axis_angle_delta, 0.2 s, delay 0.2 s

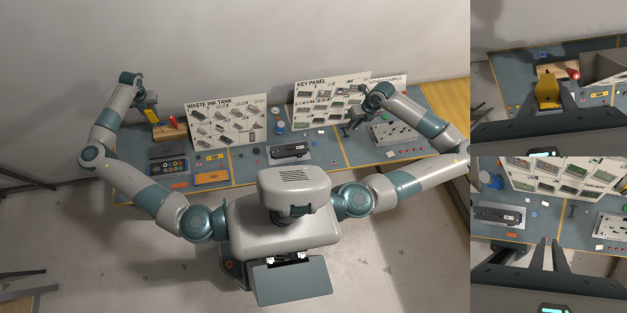R 443 -491 263, 0 0 -100, 0 -100 0, 17. L 676 454 241, 1 0 -100, 2 -100 0, 42. Base. Camera -25 138 1265, 38 -5 -92, -16 -99 -1

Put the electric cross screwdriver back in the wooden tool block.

right position: 0.0 0.0 0.0
left position: 0.0 -0.1 -3.2; gripper: 3.2
base: 0.0 0.0 0.0
